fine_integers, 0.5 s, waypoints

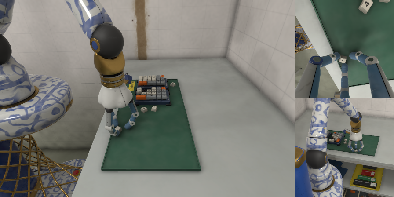R 447 -107 23, -1 0 -100, 69 -73 -1, 29, tips 0 -22 146, 19 11 147, -19 11 147. Base. Camera 554 -497 372, -4 84 -54, 100 3 -3
44718,-10664,2295,-29142,-11633,137,2854,0,-2230,14647,1925,1129,14691,-1927,1102,14682,0,0,0

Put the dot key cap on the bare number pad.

44415,-10760,2266,-29142,-11629,135,39,0,-1326,14650,1071,622,14706,-1075,596,14697,23,6,-8
